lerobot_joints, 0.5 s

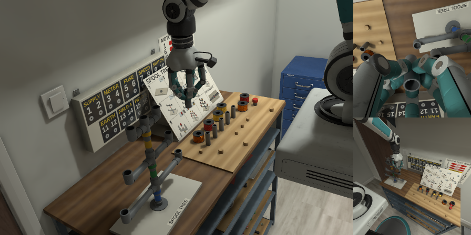R joints -5 6 121 0 53 -22, 484 41 349, 0 0 -100, 89 45 0, 13, tips 0 -14 146, 13 -5 146, 8 12 147, -9 13 146, -15 -5 146. Torso joints 861. Base. Camera 12 757 767, 51 -70 -50, -84 -54 -10
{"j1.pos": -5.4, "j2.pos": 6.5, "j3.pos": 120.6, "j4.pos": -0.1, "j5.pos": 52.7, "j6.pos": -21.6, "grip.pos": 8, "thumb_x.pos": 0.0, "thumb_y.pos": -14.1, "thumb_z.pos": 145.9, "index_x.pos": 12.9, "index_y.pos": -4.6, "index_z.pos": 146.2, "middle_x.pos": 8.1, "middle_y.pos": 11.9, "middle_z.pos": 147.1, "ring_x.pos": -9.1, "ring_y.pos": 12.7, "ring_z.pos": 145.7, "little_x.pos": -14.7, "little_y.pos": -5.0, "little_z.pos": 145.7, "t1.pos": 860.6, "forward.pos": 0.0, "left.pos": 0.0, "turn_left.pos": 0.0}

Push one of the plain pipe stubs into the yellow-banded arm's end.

{"j1.pos": -15.0, "j2.pos": 9.6, "j3.pos": 106.8, "j4.pos": 0.0, "j5.pos": 63.4, "j6.pos": -6.4, "grip.pos": 0, "thumb_x.pos": 0.0, "thumb_y.pos": 3.5, "thumb_z.pos": 135.1, "index_x.pos": -11.8, "index_y.pos": 5.3, "index_z.pos": 128.3, "middle_x.pos": -6.9, "middle_y.pos": -13.1, "middle_z.pos": 127.1, "ring_x.pos": 3.9, "ring_y.pos": -8.3, "ring_z.pos": 128.7, "little_x.pos": 8.3, "little_y.pos": 5.0, "little_z.pos": 128.7, "t1.pos": 860.6, "forward.pos": 0.0, "left.pos": 0.1, "turn_left.pos": 0.0}
